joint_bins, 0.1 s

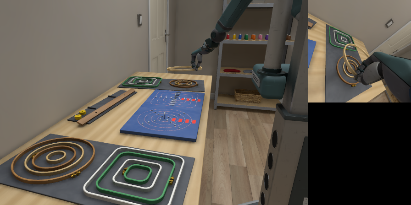R joints -47 36 107 -6 0, 461 455 128, 7 7 -99, 68 73 10, 0, tips 15 40 124, 20 55 125, 4 55 126. Torso joints 649. Base. Camera -908 378 400, 92 22 -34, 23 -97 0

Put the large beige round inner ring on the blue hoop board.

128 127 128 129 128 0 128 128 128 128 128 128 128 128 128 128 128 128 128
